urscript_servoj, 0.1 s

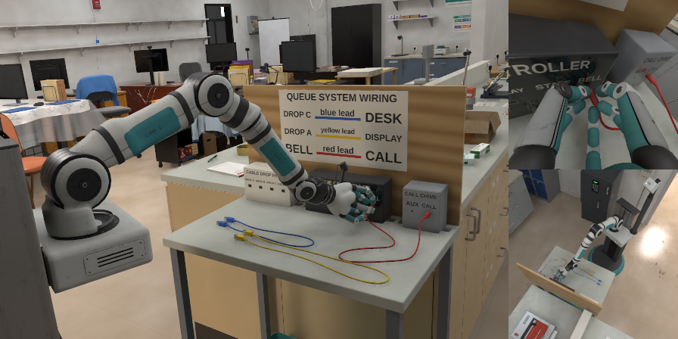R joints -1 62 81 23 -28 112, 889 -26 924, 88 -16 -44, -41 -73 -54, 19, tips 0 -21 147, 20 -7 147, 8 13 142, -9 13 141, -20 -7 147. Torso joints 736. Base. Camera -149 -998 1467, 52 81 -28, 82 -56 -7
servoj([-0.0226, 1.0831, 1.4055, 0.4051, -0.4842, 1.9557])
rq_move(225)
set_thumb([0.000, -0.021, 0.147])
set_index([0.020, -0.007, 0.147])
set_middle([0.008, 0.013, 0.142])
set_ring([-0.009, 0.013, 0.141])
set_little([-0.020, -0.007, 0.147])
set_torso([0.736])
set_base([0.000, 0.000, 0.0000])

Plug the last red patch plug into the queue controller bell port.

servoj([0.0074, 1.1036, 1.4230, 0.2002, -0.5478, 2.1253])
rq_move(210)
set_thumb([0.000, -0.016, 0.147])
set_index([0.015, -0.005, 0.147])
set_middle([0.014, 0.020, 0.146])
set_ring([-0.015, 0.021, 0.146])
set_little([-0.015, -0.005, 0.147])
set_base([0.000, 0.000, -0.0005])
